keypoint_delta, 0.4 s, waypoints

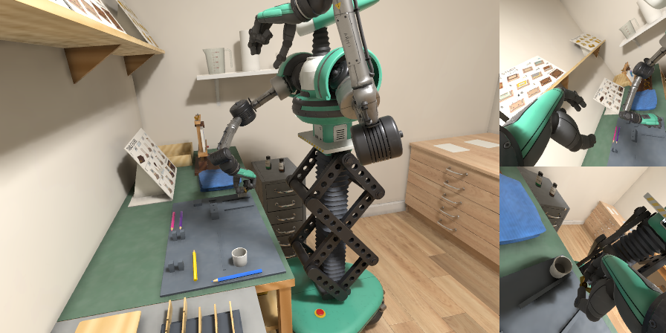R -56 506 1077, 2 100 2, 77 -3 63, 3, tips 18 34 106, 18 58 108, 7 45 63, -10 42 56, -22 42 51. L 42 -11 758, -37 87 33, 63 50 -59, 57, tips 15 -11 124, 23 -83 126, 6 -82 126, -10 -40 66, -21 -39 59. Base. Camera 1315, -3 34 94, 100 8 0

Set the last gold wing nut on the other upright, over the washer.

R481454555534497549533490530t500504498i501494497m500500500r500501500l500500500 L500500500t500499500r500500500l500500500 B500500500
